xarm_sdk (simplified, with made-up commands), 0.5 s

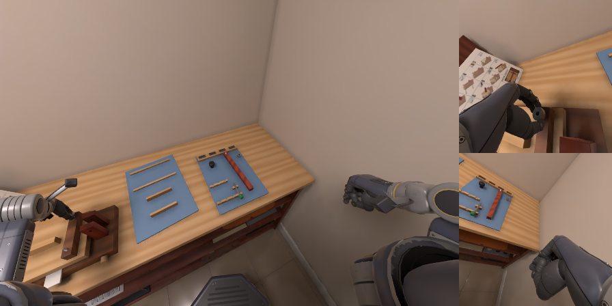R 304 -390 262, -1 0 -100, 100 1 -1, 0, tips 21 44 80, 17 48 124, 6 44 75, -10 40 66, -22 38 59. L 399 576 131, 0 0 -100, -58 -81 0, 20, tips 16 -29 124, 24 -65 125, 7 -63 125, -10 -43 56, -22 -42 51. Base. Camera 112 -6 702, 70 -6 -72, -9 -100 0
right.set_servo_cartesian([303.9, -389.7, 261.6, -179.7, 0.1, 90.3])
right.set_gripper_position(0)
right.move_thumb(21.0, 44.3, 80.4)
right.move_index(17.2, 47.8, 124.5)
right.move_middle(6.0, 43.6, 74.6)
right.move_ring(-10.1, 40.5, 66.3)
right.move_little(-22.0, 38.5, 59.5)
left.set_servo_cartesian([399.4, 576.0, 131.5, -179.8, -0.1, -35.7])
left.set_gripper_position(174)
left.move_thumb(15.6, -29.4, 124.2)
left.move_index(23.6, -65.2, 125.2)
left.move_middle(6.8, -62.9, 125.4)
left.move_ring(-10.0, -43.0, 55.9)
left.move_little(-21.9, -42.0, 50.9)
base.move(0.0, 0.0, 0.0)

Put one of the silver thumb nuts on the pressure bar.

right.set_servo_cartesian([303.9, -389.8, 261.5, -179.6, 0.2, 90.3])
right.move_thumb(21.0, 43.8, 80.5)
right.move_index(16.9, 47.5, 124.8)
right.move_middle(5.8, 43.9, 73.8)
right.move_ring(-10.2, 39.9, 66.8)
right.move_little(-22.0, 38.5, 59.4)
left.set_servo_cartesian([399.5, 576.3, 123.4, -179.8, 0.0, -35.8])
left.set_gripper_position(40)
left.move_thumb(17.2, -44.2, 120.2)
left.move_index(22.2, -57.1, 123.1)
left.move_middle(6.2, -56.1, 122.5)
left.move_ring(-10.0, -42.6, 55.8)
left.move_little(-21.4, -41.4, 51.2)
